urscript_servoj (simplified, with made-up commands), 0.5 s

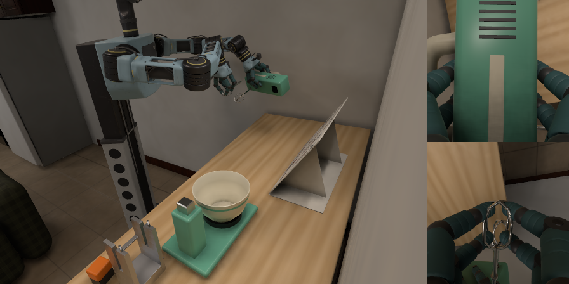R joints 81 13 -79 101 -107 90 126, 432 63 279, 18 17 -97, -76 65 -3, 6, tips 19 -10 129, 19 12 130, -19 9 130, -19 -13 129. L joints 79 48 -79 100 -118 66 -86, 612 171 286, 56 -15 -82, -67 -67 -33, 64, tips 18 38 130, 19 -42 131, -19 -42 131, -19 38 131. Torso joints 772. Base. Camera 459 -1097 625, -8 88 -47, 100 5 -8
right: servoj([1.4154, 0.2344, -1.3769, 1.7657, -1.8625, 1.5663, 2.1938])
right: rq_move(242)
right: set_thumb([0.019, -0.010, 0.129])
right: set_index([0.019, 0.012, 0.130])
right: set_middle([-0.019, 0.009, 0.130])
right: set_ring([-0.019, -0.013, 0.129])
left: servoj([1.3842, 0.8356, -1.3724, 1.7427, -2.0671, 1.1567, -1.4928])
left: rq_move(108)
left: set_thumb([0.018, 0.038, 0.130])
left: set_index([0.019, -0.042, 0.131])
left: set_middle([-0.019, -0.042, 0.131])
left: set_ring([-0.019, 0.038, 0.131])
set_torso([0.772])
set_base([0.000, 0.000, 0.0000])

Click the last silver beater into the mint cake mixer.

right: servoj([1.3800, 0.1417, -1.4196, 1.6400, -1.9611, 1.4612, 2.2005])
right: rq_move(255)
right: set_thumb([0.018, 0.025, 0.103])
right: set_index([0.019, -0.037, 0.081])
right: set_middle([-0.019, -0.036, 0.082])
right: set_ring([-0.019, 0.033, 0.085])
left: servoj([1.3861, 0.8396, -1.3706, 1.7523, -2.0691, 1.1593, -1.4881])
left: rq_move(142)
left: set_thumb([0.019, -0.005, 0.113])
left: set_index([0.020, 0.023, 0.095])
left: set_middle([-0.018, 0.023, 0.095])
left: set_ring([-0.018, -0.023, 0.095])
set_base([0.000, 0.000, 0.0003])
